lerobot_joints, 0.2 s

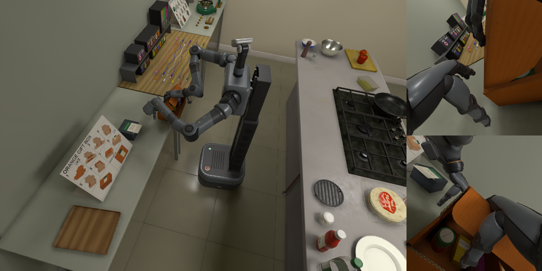R joints 82 40 -98 129 18 -96 115, 493 39 987, 39 -3 -92, 92 1 39, 92, tips 11 -19 118, 28 90 125, 6 88 125, -17 91 121. L joints 52 56 -53 94 105 -50 -43, 609 92 926, 6 -21 -98, -24 95 -22, 96, tips 17 13 122, 29 -105 124, 6 -107 125, -18 -107 121. Torso joints 659. Base. Camera 181 1247 2161, 2 -62 -78, -99 -13 7
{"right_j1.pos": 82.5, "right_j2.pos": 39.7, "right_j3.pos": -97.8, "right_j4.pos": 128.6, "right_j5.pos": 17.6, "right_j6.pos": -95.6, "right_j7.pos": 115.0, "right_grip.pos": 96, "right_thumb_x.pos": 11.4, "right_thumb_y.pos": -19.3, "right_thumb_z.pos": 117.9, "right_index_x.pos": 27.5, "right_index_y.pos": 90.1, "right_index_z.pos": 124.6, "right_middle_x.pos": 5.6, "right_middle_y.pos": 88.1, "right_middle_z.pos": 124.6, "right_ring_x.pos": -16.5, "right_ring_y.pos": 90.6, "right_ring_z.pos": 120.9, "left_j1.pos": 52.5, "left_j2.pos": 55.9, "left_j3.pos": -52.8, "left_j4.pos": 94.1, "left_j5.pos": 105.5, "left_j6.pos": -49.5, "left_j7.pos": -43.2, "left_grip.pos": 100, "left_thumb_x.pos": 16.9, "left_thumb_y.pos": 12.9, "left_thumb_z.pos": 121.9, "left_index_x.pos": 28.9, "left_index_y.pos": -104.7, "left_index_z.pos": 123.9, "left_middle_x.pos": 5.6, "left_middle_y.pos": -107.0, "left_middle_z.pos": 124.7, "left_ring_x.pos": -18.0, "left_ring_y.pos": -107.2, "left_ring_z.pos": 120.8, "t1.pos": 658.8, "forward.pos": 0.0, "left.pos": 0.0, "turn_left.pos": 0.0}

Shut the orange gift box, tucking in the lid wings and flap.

{"right_j1.pos": 82.1, "right_j2.pos": 39.8, "right_j3.pos": -97.6, "right_j4.pos": 128.1, "right_j5.pos": 18.8, "right_j6.pos": -94.5, "right_j7.pos": 114.5, "right_grip.pos": 80, "right_thumb_x.pos": 11.0, "right_thumb_y.pos": -18.5, "right_thumb_z.pos": 118.2, "right_index_x.pos": 27.1, "right_index_y.pos": 84.6, "right_index_z.pos": 125.1, "right_middle_x.pos": 5.6, "right_middle_y.pos": 83.7, "right_middle_z.pos": 124.9, "right_ring_x.pos": -16.6, "right_ring_y.pos": 90.4, "right_ring_z.pos": 120.9, "left_j1.pos": 51.4, "left_j2.pos": 61.2, "left_j3.pos": -50.5, "left_j4.pos": 100.2, "left_j5.pos": 106.9, "left_j6.pos": -50.4, "left_j7.pos": -40.8, "left_grip.pos": 100, "left_thumb_x.pos": 17.1, "left_thumb_y.pos": 13.3, "left_thumb_z.pos": 121.6, "left_index_x.pos": 29.0, "left_index_y.pos": -106.3, "left_index_z.pos": 123.7, "left_middle_x.pos": 5.6, "left_middle_y.pos": -106.7, "left_middle_z.pos": 124.5, "left_ring_x.pos": -17.5, "left_ring_y.pos": -106.6, "left_ring_z.pos": 120.7, "t1.pos": 658.4, "forward.pos": 0.0, "left.pos": 0.0, "turn_left.pos": 0.0}
